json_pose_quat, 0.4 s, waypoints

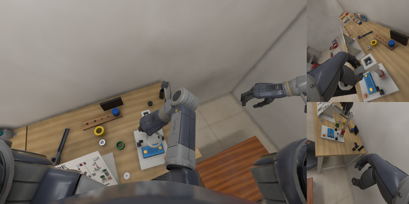R 401 -451 302, 0 0 -100, 37 93 0, 32, tips 15 23 124, 24 70 125, 6 70 125, -10 40 66, -21 39 59. L 305 14 273, 5 2 -100, 31 -95 0, 18, tips 15 -31 124, 23 -64 125, 6 -64 125, -10 -43 56, -22 -42 51. Base. Head 0 60. Camera 99 -4 855, 49 0 -87, 0 -100 0
{"right": {"position": [0.401, -0.451, 0.302], "rotation": [0.000, -0.186, -0.983, 0.000], "gripper": 0.032, "thumb": [0.015, 0.023, 0.124], "index": [0.024, 0.070, 0.125], "middle": [0.006, 0.070, 0.125], "ring": [-0.010, 0.040, 0.066], "little": [-0.021, 0.039, 0.059]}, "left": {"position": [0.305, 0.014, 0.273], "rotation": [0.006, -0.987, -0.156, -0.024], "gripper": 0.018, "thumb": [0.015, -0.031, 0.124], "index": [0.023, -0.064, 0.125], "middle": [0.006, -0.064, 0.125], "ring": [-0.010, -0.043, 0.056], "little": [-0.022, -0.042, 0.051]}, "base": [0.000, 0.000, 0.000], "head": [0.000, 1.052]}

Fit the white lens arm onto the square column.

{"right": {"ring": [-0.010, 0.041, 0.065]}, "left": {"position": [0.304, 0.014, 0.190], "rotation": [0.006, -0.987, -0.157, -0.024], "gripper": 0.004, "thumb": [0.017, -0.059, 0.113], "index": [0.022, -0.049, 0.120], "middle": [0.005, -0.050, 0.119], "ring": [-0.011, -0.043, 0.056], "little": [-0.021, -0.041, 0.052]}, "head": [0.002, 1.051]}
